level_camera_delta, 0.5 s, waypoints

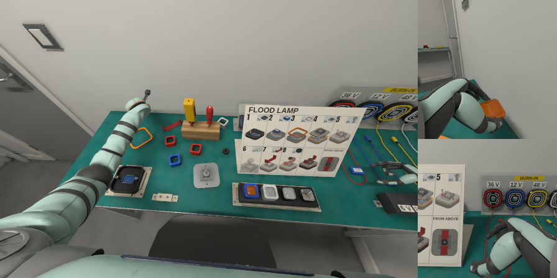R 608 486 201, -64 72 27, 38 0 93, 34, tips 13 7 104, 12 70 105, 5 37 62. L -348 492 581, 17 70 69, 97 0 -24, 22, tips 13 -15 105, 13 -63 105, 5 -37 55. Base. Camera 597, -1 81 59, 100 1 0

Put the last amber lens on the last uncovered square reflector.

Rt500500500i500500500m500500499 L499495481500500500485t501492498i501508498m500499498 B500500500
